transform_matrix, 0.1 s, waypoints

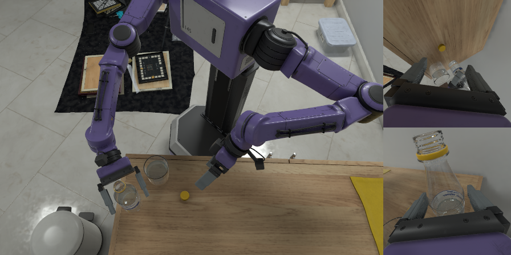R 644 241 106, 25 92 -30, 97 -26 0, 94. L 430 343 139, 59 -13 -80, 79 31 53, 94. Camera 640 480 860, -35 -34 -87, -73 69 2
right matrix: 0.079 0.966 0.246 0.644 0.295 -0.259 0.920 0.241 0.952 0.000 -0.305 0.106; gripper: 0.094
left matrix: -0.173 0.789 0.589 0.430 0.942 0.307 -0.134 0.343 -0.287 0.532 -0.797 0.139; gripper: 0.094

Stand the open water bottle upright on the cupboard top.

right matrix: 0.079 0.966 0.247 0.639 0.295 -0.259 0.920 0.219 0.952 0.000 -0.305 0.116
left matrix: -0.173 0.796 0.581 0.430 0.944 0.301 -0.132 0.343 -0.280 0.526 -0.803 0.140
